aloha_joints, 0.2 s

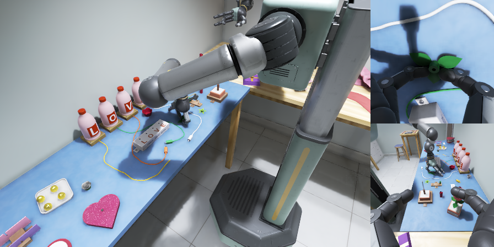R joints 126 75 -146 74 -85 89 77, 432 -425 1114, 5 97 -25, 100 -5 1, 60, tips 0 -40 137, 23 102 129, 0 38 139, -23 103 129. L joints 63 29 -89 100 -78 -27 128, 451 99 781, 5 -3 -100, -87 49 -6, 13, tips 0 19 128, 23 -103 129, 0 -11 131, -23 -103 129. Torso joints 766. Base. Camera -28 801 1492, 42 -63 -65, -85 -52 -4
[1.101, 0.507, -1.559, 1.738, -1.362, -0.478, 2.229, 0.10, 0.000, 0.019, 0.128, 0.023, -0.103, 0.129, 0.000, -0.011, 0.131, -0.023, -0.103, 0.129, 2.199, 1.308, -2.542, 1.295, -1.480, 1.558, 1.343, 0.47, 0.000, -0.040, 0.137, 0.023, 0.102, 0.129, 0.000, 0.038, 0.139, -0.023, 0.103, 0.129, 0.766, 0.000, 0.000, 0.000]

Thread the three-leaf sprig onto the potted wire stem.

[1.098, 0.508, -1.561, 1.736, -1.355, -0.482, 2.224, 0.04, 0.000, 0.015, 0.129, 0.023, -0.103, 0.129, 0.000, -0.006, 0.131, -0.023, -0.103, 0.129, 2.199, 1.307, -2.542, 1.294, -1.479, 1.559, 1.343, 0.47, 0.000, -0.040, 0.137, 0.023, 0.102, 0.130, 0.000, 0.038, 0.139, -0.023, 0.102, 0.129, 0.766, 0.000, 0.000, 0.000]
